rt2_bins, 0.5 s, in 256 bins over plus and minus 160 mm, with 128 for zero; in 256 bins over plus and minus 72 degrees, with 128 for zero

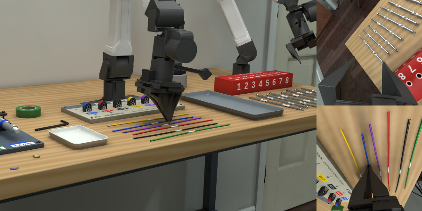R 323 -341 13, -1 -13 -99, 100 -10 0, 2. L 316 334 117, 61 -22 -76, -76 -44 -47, 75. Camera 1208 -1257 329, -69 69 -22, 70 72 3

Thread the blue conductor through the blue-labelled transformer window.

0 129 128 158 128 127 127 255 128 128 128 128 128 128 0
